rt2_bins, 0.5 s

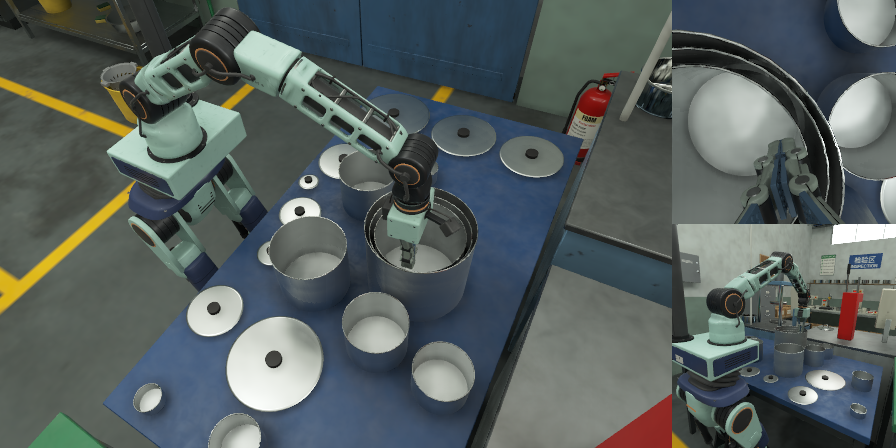R 659 0 187, 0 1 -100, 12 -99 -1, 0. Base. Camera 866 -507 971, -39 51 -77, 85 51 -9

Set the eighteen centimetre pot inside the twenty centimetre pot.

0 128 123 128 128 128 127 255 128 128 128
